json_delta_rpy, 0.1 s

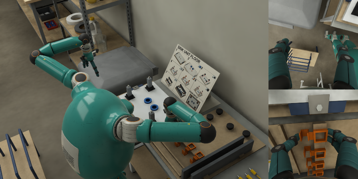R 339 -199 898, 8 -2 -100, 98 -18 8, 70, tips 0 -44 146, 12 43 147, -12 43 147. L 221 454 1076, 0 0 -100, 0 -100 0, 126, tips 0 75 145, 12 -74 147, -12 -74 147. Base. Camera -445 -988 2158, 44 63 -64, 77 -63 -9

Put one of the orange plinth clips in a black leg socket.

{"right": {"grip": 0.43, "middle": {"middle_x": 0.0, "middle_y": -1.4, "middle_z": -0.1}}}
